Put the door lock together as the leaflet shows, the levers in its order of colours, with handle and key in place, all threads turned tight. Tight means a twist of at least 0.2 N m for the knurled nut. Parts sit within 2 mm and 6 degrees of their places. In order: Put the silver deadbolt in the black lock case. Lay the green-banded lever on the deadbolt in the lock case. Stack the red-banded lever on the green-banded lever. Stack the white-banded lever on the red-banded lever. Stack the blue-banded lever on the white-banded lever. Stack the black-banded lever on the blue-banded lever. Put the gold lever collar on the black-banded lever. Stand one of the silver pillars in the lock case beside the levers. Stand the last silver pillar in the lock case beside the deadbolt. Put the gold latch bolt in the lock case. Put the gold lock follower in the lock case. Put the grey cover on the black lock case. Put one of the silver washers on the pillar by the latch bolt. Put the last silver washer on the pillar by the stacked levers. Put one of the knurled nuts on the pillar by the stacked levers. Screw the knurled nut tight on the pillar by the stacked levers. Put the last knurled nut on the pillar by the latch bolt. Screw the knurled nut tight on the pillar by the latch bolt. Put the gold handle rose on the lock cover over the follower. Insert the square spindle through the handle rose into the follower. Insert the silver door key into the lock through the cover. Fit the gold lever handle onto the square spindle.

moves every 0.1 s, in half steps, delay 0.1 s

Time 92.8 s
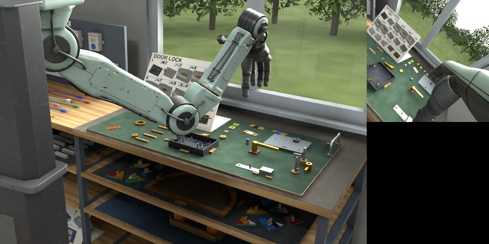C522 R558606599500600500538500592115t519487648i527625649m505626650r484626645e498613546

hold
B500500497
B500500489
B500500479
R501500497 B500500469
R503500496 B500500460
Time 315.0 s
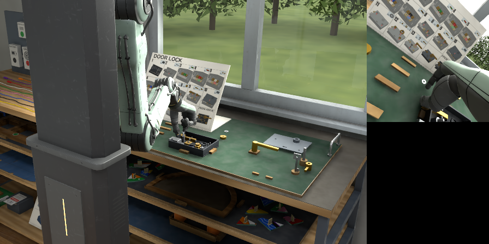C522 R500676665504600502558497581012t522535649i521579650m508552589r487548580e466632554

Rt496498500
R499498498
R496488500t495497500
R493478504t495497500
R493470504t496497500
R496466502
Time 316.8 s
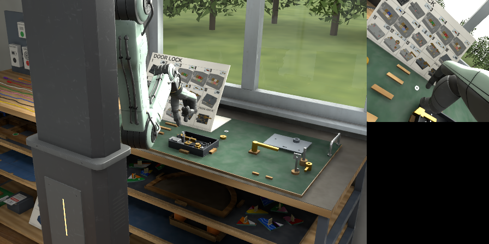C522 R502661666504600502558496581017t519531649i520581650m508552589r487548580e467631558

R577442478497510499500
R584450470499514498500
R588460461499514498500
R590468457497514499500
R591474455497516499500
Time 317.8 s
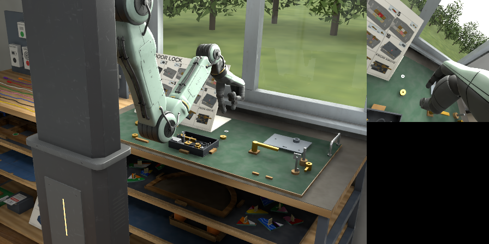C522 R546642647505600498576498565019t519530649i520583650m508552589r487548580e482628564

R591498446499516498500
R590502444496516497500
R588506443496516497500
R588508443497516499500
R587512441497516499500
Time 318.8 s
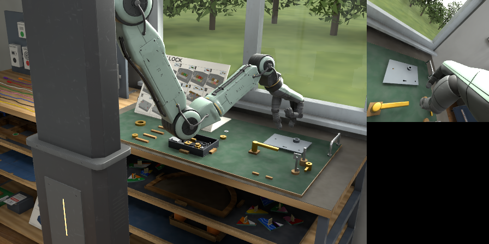C522 R597646614503600492592500539019t519530649i520583650m508552589r487548580e501623561

R562546443499512498500
R551552446499512498500
R536554456498508496500
R521554467498506496500
R507548478
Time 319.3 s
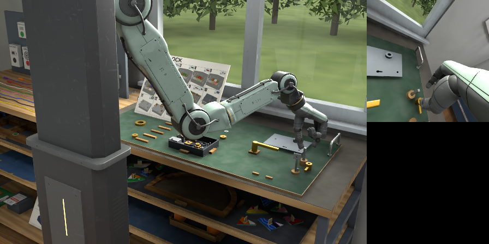C522 R612658599502600491596500529019t519530649i520583650m508552589r487548580e507621557

R499538485
R496522493
R497508499500500500500
hold
hold
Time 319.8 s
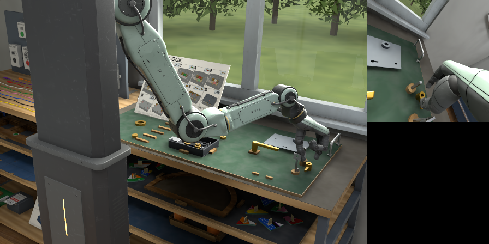C522 R614668594503599490596500527019t519530649i520583650m508552589r487548580e505622555

R499514498
R498526496
R499528498500498500500
R500522500
R500512500
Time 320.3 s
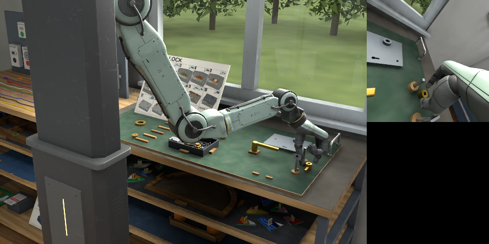C522 R614672594503599490596500528019t519530649i520583650m508552589r487548580e505623555

R500504500
hold
hold
Rt500505500i500496500
Rt501506500i501495500
Rt500506500i500495500
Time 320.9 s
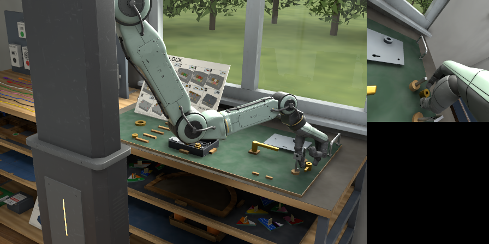C522 R614674594503599490596500528016t519532649i520581650m508552589r487548580e504623554

Rt500505500i500494500
Rt500504500i500495500
Rt500504500i501494500
Rt501504499i501495499
Rt501513496i502486496m500500497r500501497
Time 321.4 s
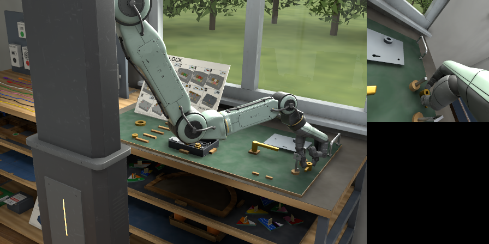C522 R614674594503599490596500528007t519537649i521575651m508552589r487548580e504623554

Rt502522492i503478491m500500496r500500496
Rt502525491i504476490
R500496500t502526491i504475490m500500496r500500497
R500490500m500500496r500500497
R500486500r500500497
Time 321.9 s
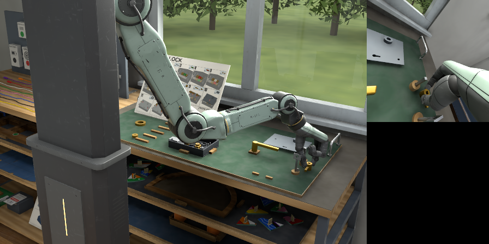C522 R614673594503599490596500528005t519539648i521573650m508552585r487548576e504623554

R500484500t503526491m500500496r500501497
R500480500r500501497
R500476500m500500496r500501497
R500480500
Rt504526491m500501497r500501497
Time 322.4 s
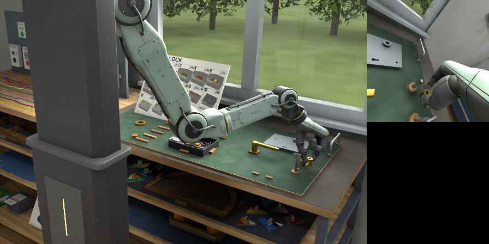C522 R614668594503599490596499528005t519539648i521573650m508553579r487550570e505623554

hold
hold
Ri504476491m500501499r500501499
R500494500
R498470501
R495442503500498500500
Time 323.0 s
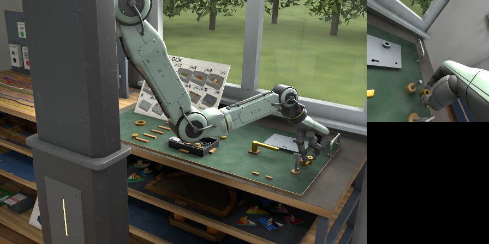C522 R614668594503599490596500528006t519539649i521573650m508554576r487551567e505623555

R488420506500494500500
R481408510500490500500
R468404517498486501500
R457406522499480503500
R447412528499474503500
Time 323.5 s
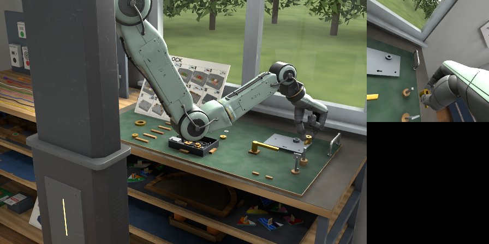C522 R609646596505599490594499535006t519539648i521573650m508555576r487551567e506622556

R436420533498470501500
R427432538500464500500
R422444541501462502500
R422456541499462503500
R422466541499462503500
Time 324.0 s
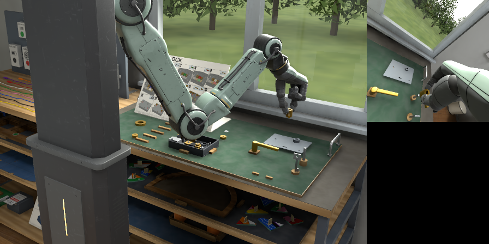C522 R591625605508599492579498561006t519539648i521573650m508555576r487551567e505622558

R422476541499462503500
R420484542499460503500
R419492540499460503500
R419498540501462502500
R420506542501462502500
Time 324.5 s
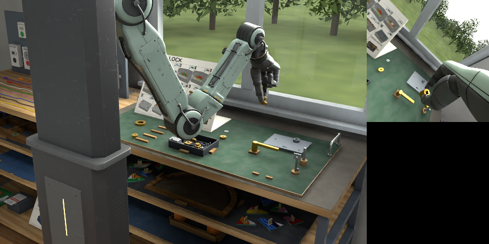C522 R572619616510599494555500584006t519539648i521573650m508555576r487551567e501623561

R420512542499462503500
R422520541499462503500
R422530541501460502500
R419540540501460502500
R421548539501462502500
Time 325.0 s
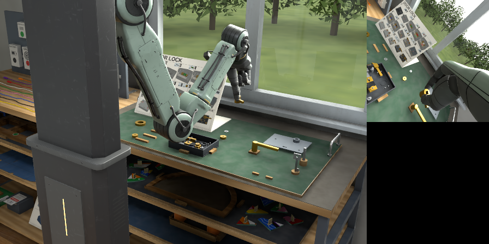C522 R551622627512599497522500598006t519539648i521573650m508555576r487551567e493626561

R426560539501464502500
R431572536501466502500
R440584532501470502500
R448590525501474502500
R460590519503480501500
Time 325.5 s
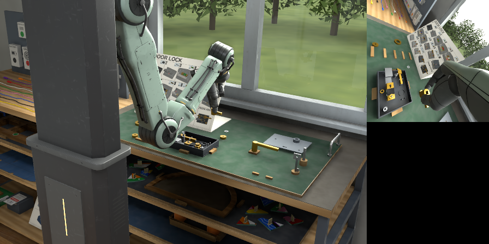C522 R529641638512599501485500599006t519539648i521573650m508555576r487551567e481630557

R471588513502488499500
R481580507500492500500
R489568506
R495556503503498501500
R498542501
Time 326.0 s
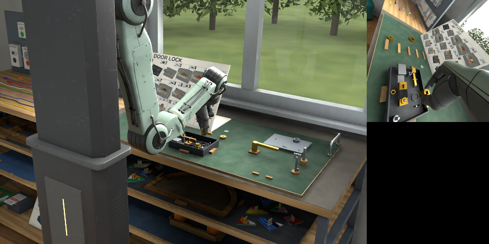C522 R522662642511599503474501596006t519539648i521573650m508555576r487551567e474632551

R499522498
hold
R500500500
hold
hold
hold
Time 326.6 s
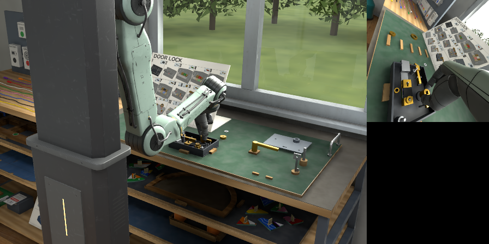C522 R521669642511599504473499596006t519539648i521573650m508555576r487551567e473632549

R501500497
hold
R499500498
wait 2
R500500500
R500502500
R500504500
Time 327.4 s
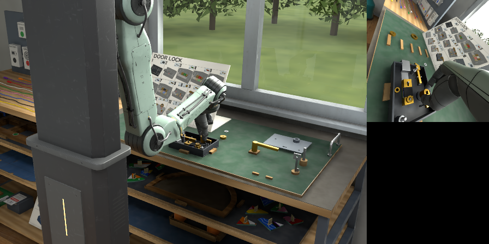C522 R521669642511599504473499596006t519539648i521573650m508555576r487551567e473632549

R500508500
R500510500
R500510500
hold
hold
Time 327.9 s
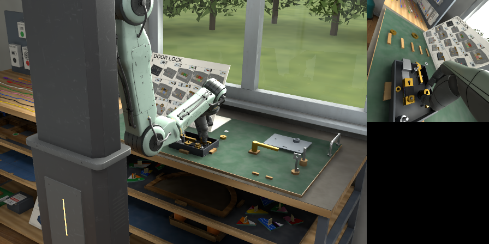C522 R521672642511599504473499596006t520539649i521573650m508555576r487551567e473632549

hold
R500498500498498501500
R499494498498496501500
hold
hold
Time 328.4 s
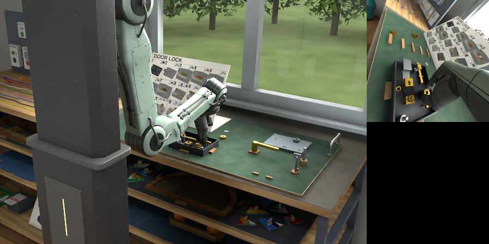C522 R521671642511599503472500596006t520539649i521573650m508555576r487551567e473632549

hold
hold
R502502499
R502504499
R500506500
hold
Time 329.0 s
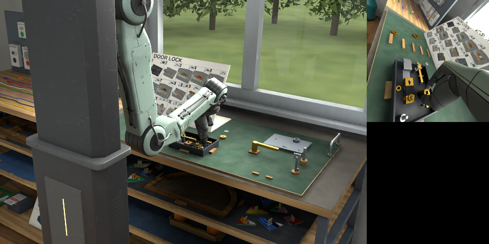C522 R522671642511599503471500596006t520539649i521573650m508555576r487551567e473632549

hold
hold
R500498500501500502500t505525491
R500494500502500504500
hold
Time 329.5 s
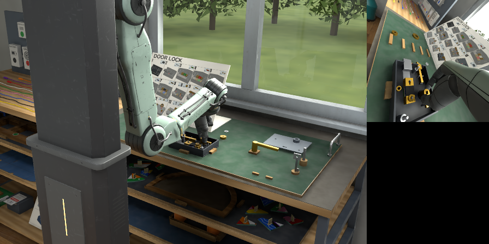C522 R521671642510599504471499596006t520539649i521573650m508555576r487551567e473632549

R500496500
hold
hold
R500500500499498498500
R500502500499494498500
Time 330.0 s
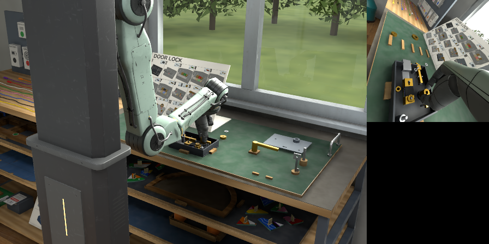C522 R521671642509599504471498596006t521539649i521573650m508555576r487551567e473632549

R498504501
R500506500
hold
hold
R500498500498496496500
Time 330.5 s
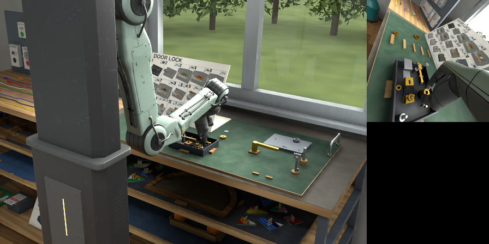C522 R522672642510599504469499595006t521539649i521574650m508555576r487551567e474632550

R499494498497494495500
R498494501498496496500t502525491
hold
hold
hold
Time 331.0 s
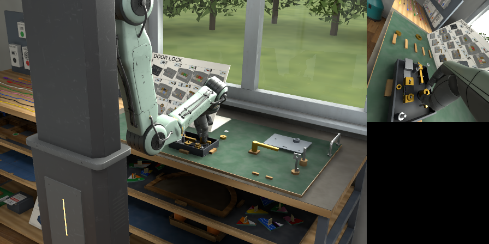C522 R521671642512599503466501594006t521539649i521573650m508555576r487551567e474632550

R502500499
R500502500
R500504500
R499506498
hold
hold
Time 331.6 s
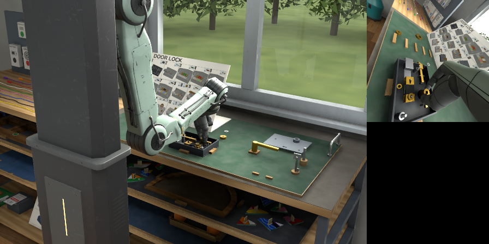C522 R521672642512599503466501594006t521539649i521574650m508555576r487551567e474632550

hold
R500500500501500502500
R502502499500500504500
hold
R500502500
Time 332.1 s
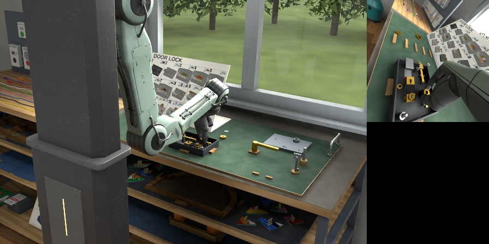C522 R522672642510599504466500594006t521539648i521574650m508555576r487551567e474632550

hold
R500500500
hold
hold
R500500500t500513496i502487496
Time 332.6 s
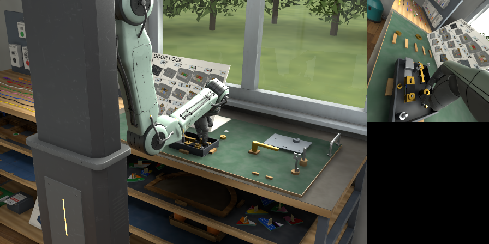C522 R522672642510599503466500594006t521539649i521574650m508555576r487551567e474632550

Rt499500500i500499500
Rt500499500i500501500
hold
Rt501500500i500501500
Rt501500500
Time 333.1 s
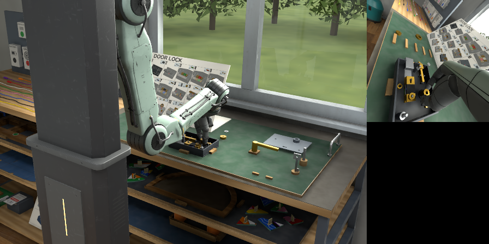C522 R522672642510599503466500594009t520537649i521576650m508555576r487551567e474632550

Rt500495500i499504500m500500501r500500501
Ri499505499m500501504r500498506
Rt499496500m500498508
Rt499499500i500501500m500498509r500499506
R500494500m500498507r500499507
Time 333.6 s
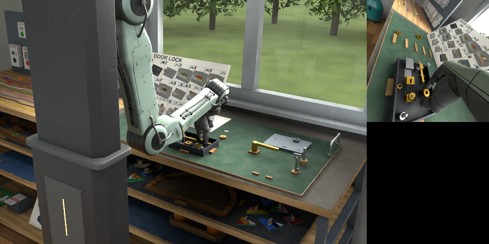C522 R522672642510599503466500594016t520532649i520581650m508553582r487549573e474632550

R500482500m500500503
R500468500m500500503r500499504
R500458500m500500503r500500502
R500464500
R500482500m500500502
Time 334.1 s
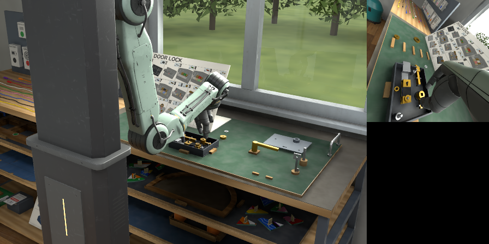C522 R522666642511599504466500594015t520532649i520580650m508552588r487548579e475632551

hold
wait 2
Rt499495501i499506501
Rt499482502i498521502
Rt500467501i499535500
Rt501463498i500536497
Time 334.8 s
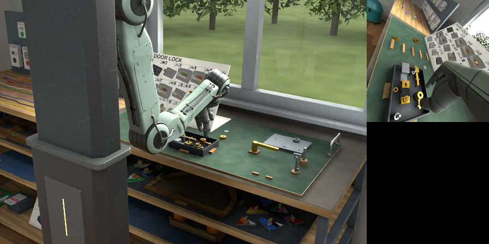C522 R522664642510599503466500594024t519527650i519587652m508552590r487549580e476631552

Rt501471496i501525496
Rt500484497
hold
hold
R526496502500506500500t500506501i500498500
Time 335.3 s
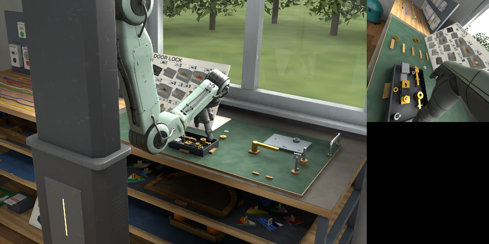C522 R522664642510599503466500594083t519487647i520625648m508552590r487549580e476631552

R554490503501514502500t500510501i500495501
R573490505499524503500t500512501i500492501
R581494505499532503500t500511500i500491501
R581496505500534500500t500511500i500490501
R579496504500536500500t500511500i500490500
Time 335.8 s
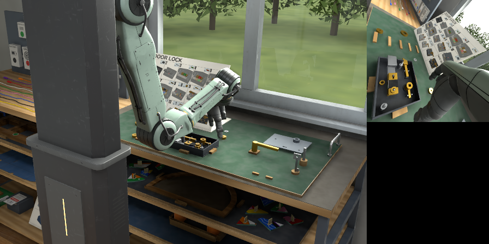C522 R534662642509600502479500598068t519498649i520618649m508552590r487549580e482630556

R577496505501536502500t500510497i500489500
R574498504501536502500t501511490i500489496
R573500502500536500500t502511483i500489491
R573500502500536500500t502509483i501490486
R572500503500536500500t501506489i502491484
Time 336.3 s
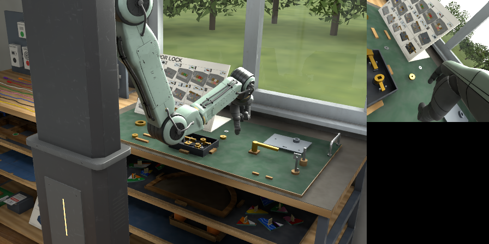C522 R555662643506600499513500599041t520516643i520600648m508552590r487549580e490627560

R571500506500536500500t501506496i502491490
R570504504502536499500t501506499i502491495
R570504504502536499500t500503500i500497499
R570504504503536501500i501497500
R570504504503536501500t500499500i500497500
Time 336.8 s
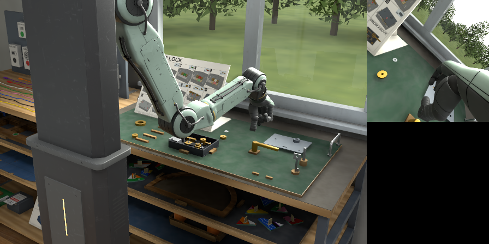C522 R577663644504600497549500587022t522527629i523584631m508552590r487549580e498623565

R567506503502536499500t500502500
R567506503502536499500t500500499i500499499
R567508503502536499500t500505499i500496499m500500498r500500499
R567510503502536499500t500501500i500499500m500501500r500499500
R567512503502536499500r500499500
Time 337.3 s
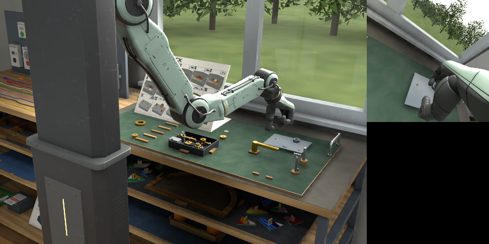C522 R596664645501600499576500565019t522528628i523581630m508552589r487549580e507617571

R565514504502536499500t500504499i500497499m500500499r500500499
R561518504502534499500t500501500i500501500m500500501r500501500
R555522505502530499500t500501500
R540526504502522499500m500500501r500500501
R526526502501514497500
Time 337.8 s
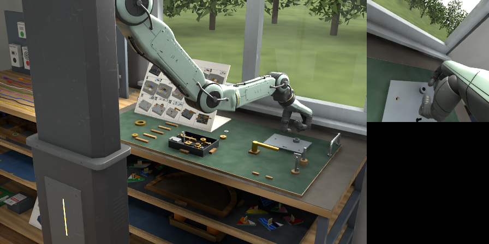C522 R613669646499600500593501538016t522532628i523580630m508553590r487549579e518606579

R512518501
hold
hold
hold
R497516508t500498500i500502500
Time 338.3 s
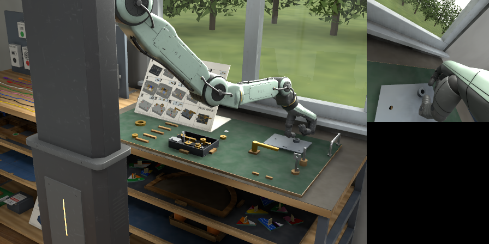C522 R617673646500600500595500532017t522531629i523581630m508553590r487548580e521603581

R494530514t500497500i500503500
R494534510
R497528504500502500500
R500516500
hold
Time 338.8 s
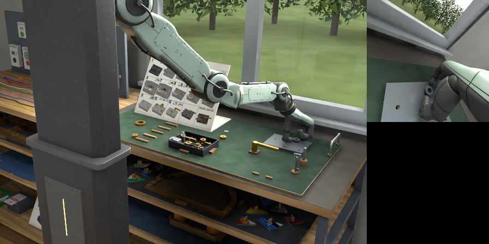C522 R616679648500600500595499532021t522529629i523584630m508553590r487548580e523600583

Ri499501501
hold
Rt500502500i499500501
Rt500505500i500496501
hold
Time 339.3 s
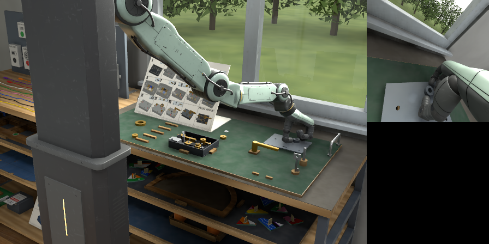C522 R616679648501600501595499531020t522529628i523583630m508553590r487548580e523600583

Ri500496501
Rt500502500i500496501
Rt500497500i500496501
Rt500500499i500498499
Rt501507497i501493497m500500497r500500497
Rt501515495i502489495m500499496r500500496
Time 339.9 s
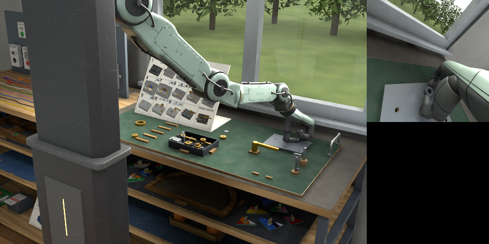C522 R617679648501600501595499531015t522531628i523578630m508553590r487548580e523600583

Ri502488495
R499502498t501514496i502487495m500500496r500500496
R499498498m500500496
R499492498t502514495i503486494m500500496r500500497
R502488499i503485493m500500496r500501497
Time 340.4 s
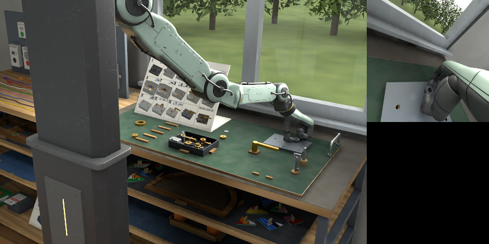C522 R616679648501600500595499531008t522537628i524576630m508552583r487548574e522601583

R502482499t501514494i503484492m500500496r500501497
R500476500
R498474501i503484492m500501497r500501497
R500482500
R500494500
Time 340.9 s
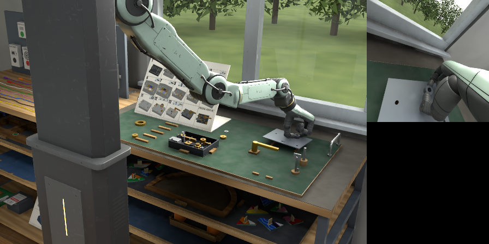C522 R616674648501600500595499531008t524537628i524575631m508553578r487550569e521602582

Rm500501498r500502498
hold
R497494499
R481480499
R461466498500498500500
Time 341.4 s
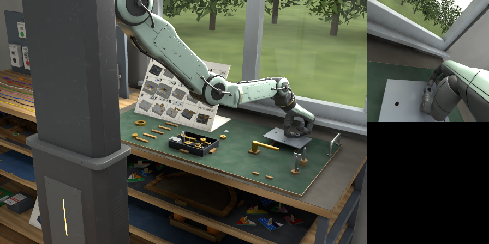C522 R616674648501600500595499531009t524537628i525575631m508554575r487552567e521602582

R439466496
R425472494
R413480494498498501500
R402484495497498499500
R393488495
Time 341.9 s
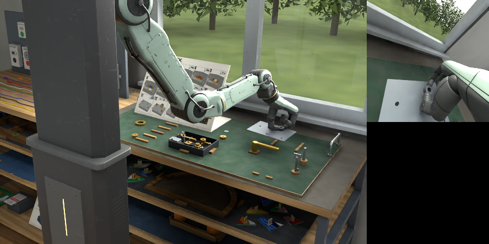C522 R596665646502600500594498533009t524537628i525575631m508554575r487552567e507615576

R391490494500498500500
R392492491498496501500
R392496491
R391498494498498501500
R393500493499498498500
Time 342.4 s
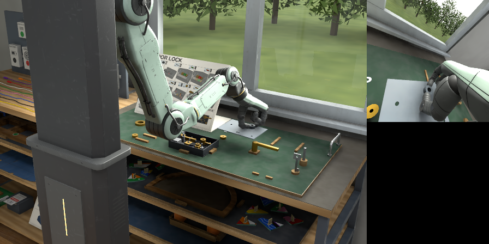C522 R567663644503600500594497534009t524537628i525575631m508554575r487552567e487626566

R393502493
R391504494498498501500
R397506493498496501500i502483491
R406510493
R419512495
